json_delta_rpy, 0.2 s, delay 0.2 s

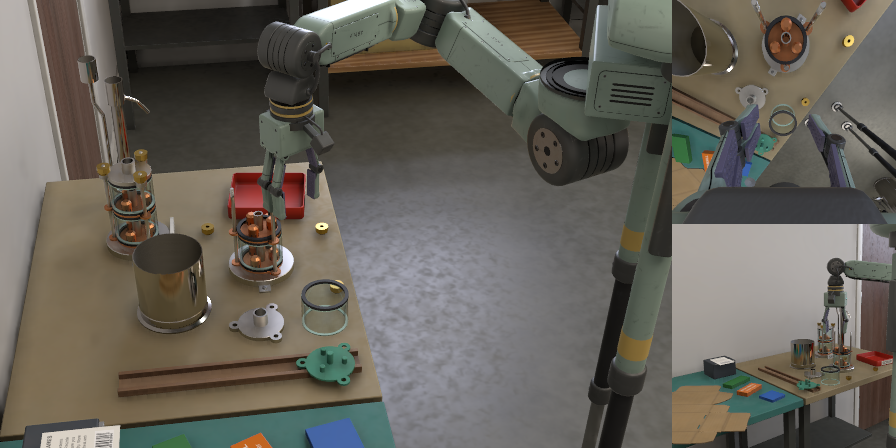R 639 81 201, 0 -1 -100, -59 -81 0, 63. Base. Camera 268 1300 1026, 20 -80 -57, -97 -24 0

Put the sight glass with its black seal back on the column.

{"arm": {"position": {"x": -18.1, "y": 12.8, "z": -40.5}, "rotation": {"roll": 0.2, "pitch": 0.1, "yaw": 5.5}, "grip": 0.72}}
